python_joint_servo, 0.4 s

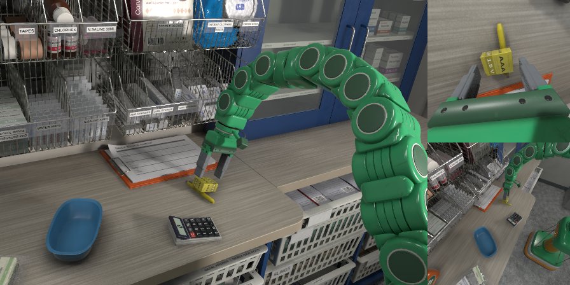R joints -16 13 17 18 -8 24 -9, 702 59 58, -4 33 -94, -10 94 33, 73. Camera -188 737 715, 71 -54 -45, -56 -82 12
arm.servo_j([-0.277, 0.219, 0.292, 0.306, -0.133, 0.417, -0.152])
arm.gripper.move(0.073)

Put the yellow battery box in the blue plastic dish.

arm.servo_j([-0.279, 0.227, 0.292, 0.320, -0.131, 0.391, -0.151])
